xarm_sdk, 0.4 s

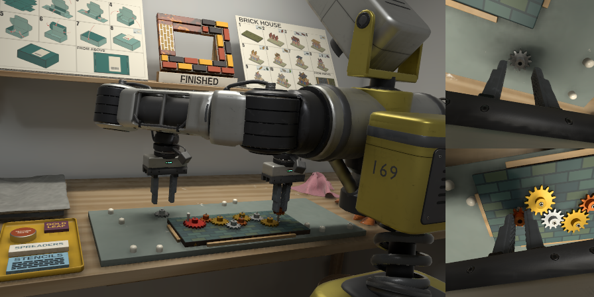R 361 -53 74, 0 0 -100, -5 100 0, 15. L 513 227 65, 0 0 -100, -5 100 0, 38. Base. Camera -444 549 404, 87 -45 -18, -44 -89 9
right.set_servo_cartesian([361.2, -52.8, 74.0, -179.8, -0.2, -177.1])
right.set_gripper_position(116)
left.set_servo_cartesian([513.2, 226.6, 65.2, 179.9, -0.1, -177.0])
left.set_gripper_position(293)
base.move(0.0, 0.0, 0.0)

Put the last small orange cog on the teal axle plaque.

right.set_servo_cartesian([361.5, -53.1, 66.1, -179.8, -0.2, -177.1])
right.set_gripper_position(2)
left.set_servo_cartesian([513.2, 226.6, 65.4, 179.9, -0.1, -176.9])
base.move(-0.2, 0.0, 0.0)
